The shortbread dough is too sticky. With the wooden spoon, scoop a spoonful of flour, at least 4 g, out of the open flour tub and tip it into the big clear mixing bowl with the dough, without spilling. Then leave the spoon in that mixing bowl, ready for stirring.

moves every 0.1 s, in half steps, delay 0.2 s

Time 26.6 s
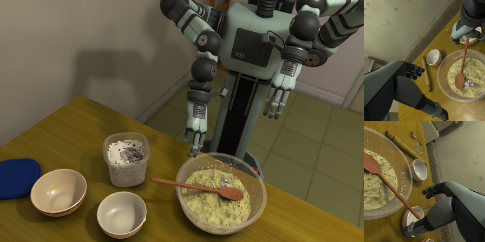C540 R522647405477597496511498401074t513496605i520583605m505583605r492534555e504586493 L570614413499600501540500592080t513510603i518411604m503411605r489410602e640556470

hold
hold
hold
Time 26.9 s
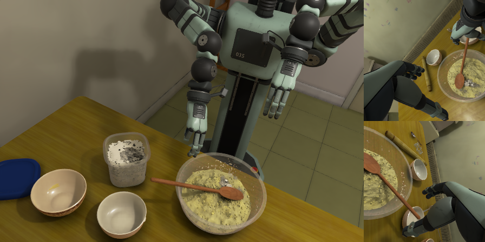C540 R522647405477597496511498401074t513496605i520583605m505583605r492534555e504586493 L570614413499600501540500592080t513510603i518411604m503411605r489410602e640556470

done
